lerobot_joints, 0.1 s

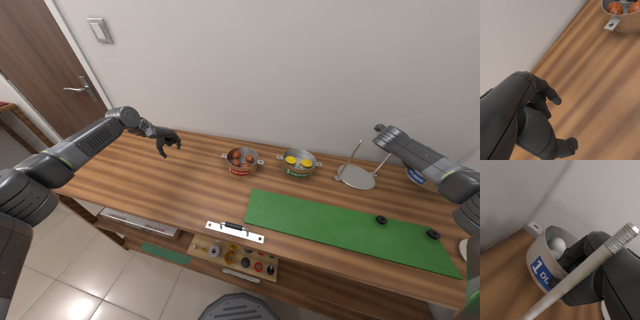R joints 76 61 -78 55 24 -90 99, 477 -731 98, -8 -41 -91, -17 -89 42, 0, tips 18 40 123, 22 54 125, 4 48 124, -13 50 122, -27 61 109. L joints 85 34 -77 55 95 -58 -25, 671 226 98, 0 0 -100, -76 65 0, 35, tips 15 -12 124, 15 -81 125, 6 -43 74, -10 -40 66, -21 -39 60. Torso joints 266. Base. Head -6 39. Camera 110 -11 541, 73 -8 -68, -10 -99 0
{"right_j1.pos": 76.3, "right_j2.pos": 61.0, "right_j3.pos": -78.4, "right_j4.pos": 55.3, "right_j5.pos": 23.6, "right_j6.pos": -90.3, "right_j7.pos": 99.4, "right_grip.pos": 0, "right_thumb_x.pos": 17.5, "right_thumb_y.pos": 40.0, "right_thumb_z.pos": 123.4, "right_index_x.pos": 22.0, "right_index_y.pos": 53.7, "right_index_z.pos": 125.1, "right_middle_x.pos": 3.9, "right_middle_y.pos": 48.4, "right_middle_z.pos": 123.7, "right_ring_x.pos": -12.6, "right_ring_y.pos": 49.7, "right_ring_z.pos": 121.6, "right_little_x.pos": -27.3, "right_little_y.pos": 60.6, "right_little_z.pos": 108.6, "left_j1.pos": 85.1, "left_j2.pos": 34.1, "left_j3.pos": -77.5, "left_j4.pos": 54.7, "left_j5.pos": 94.7, "left_j6.pos": -57.9, "left_j7.pos": -25.2, "left_grip.pos": 37, "left_thumb_x.pos": 14.7, "left_thumb_y.pos": -12.0, "left_thumb_z.pos": 124.3, "left_index_x.pos": 14.8, "left_index_y.pos": -81.4, "left_index_z.pos": 125.4, "left_middle_x.pos": 6.4, "left_middle_y.pos": -43.5, "left_middle_z.pos": 74.2, "left_ring_x.pos": -9.6, "left_ring_y.pos": -39.9, "left_ring_z.pos": 65.9, "left_little_x.pos": -20.9, "left_little_y.pos": -39.1, "left_little_z.pos": 59.7, "t1.pos": 265.7, "forward.pos": 0.0, "left.pos": 0.0, "turn_left.pos": 0.0, "pan.pos": -5.8, "tilt.pos": 39.1}

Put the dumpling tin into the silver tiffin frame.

{"right_j1.pos": 82.1, "right_j2.pos": 62.3, "right_j3.pos": -81.3, "right_j4.pos": 57.2, "right_j5.pos": 24.4, "right_j6.pos": -92.8, "right_j7.pos": 96.6, "right_grip.pos": 0, "right_thumb_x.pos": 18.5, "right_thumb_y.pos": 76.1, "right_thumb_z.pos": 102.4, "right_index_x.pos": 18.7, "right_index_y.pos": 31.4, "right_index_z.pos": 113.3, "right_middle_x.pos": 4.8, "right_middle_y.pos": 40.5, "right_middle_z.pos": 119.3, "right_ring_x.pos": -11.6, "right_ring_y.pos": 44.6, "right_ring_z.pos": 119.6, "right_little_x.pos": -26.9, "right_little_y.pos": 61.2, "right_little_z.pos": 108.5, "left_j1.pos": 85.3, "left_j2.pos": 34.2, "left_j3.pos": -77.4, "left_j4.pos": 54.8, "left_j5.pos": 94.7, "left_j6.pos": -58.0, "left_j7.pos": -25.1, "left_grip.pos": 37, "left_thumb_x.pos": 14.7, "left_thumb_y.pos": -12.1, "left_thumb_z.pos": 124.3, "left_index_x.pos": 14.8, "left_index_y.pos": -81.6, "left_index_z.pos": 125.4, "left_middle_x.pos": 6.4, "left_middle_y.pos": -43.5, "left_middle_z.pos": 73.7, "left_ring_x.pos": -9.7, "left_ring_y.pos": -39.9, "left_ring_z.pos": 65.9, "left_little_x.pos": -20.7, "left_little_y.pos": -39.1, "left_little_z.pos": 59.8, "t1.pos": 264.3, "forward.pos": 0.0, "left.pos": 0.0, "turn_left.pos": 0.0, "pan.pos": -5.9, "tilt.pos": 39.1}
